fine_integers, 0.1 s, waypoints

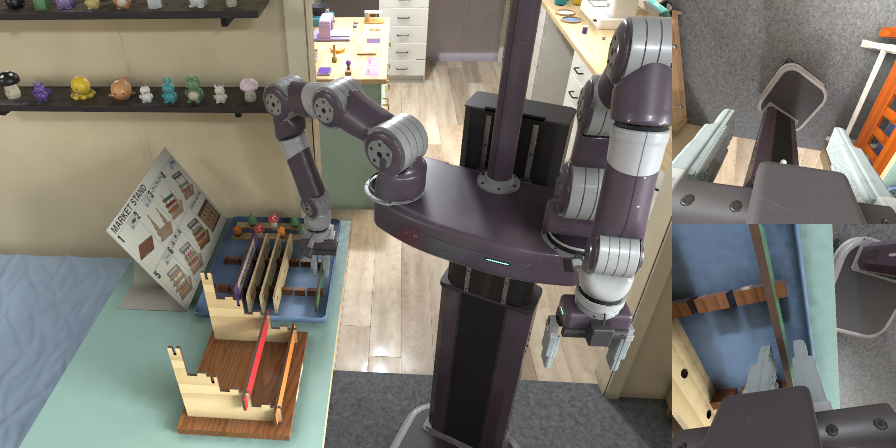R 19 -424 41, 1 0 -100, -43 90 0, 20. L 268 251 313, 0 0 -100, 43 -90 0, 94. Base. Camera 999 246 1054, -69 -43 -59, -51 86 -4
1923,-42400,4079,-6846,30595,50,1997,26764,25127,31308,-30594,-6969,25,9400,0,0,0

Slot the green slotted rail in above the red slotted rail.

1951,-42364,3799,-6861,30614,52,1997,26782,25136,31293,-30648,-6912,76,9400,-1,1,-1
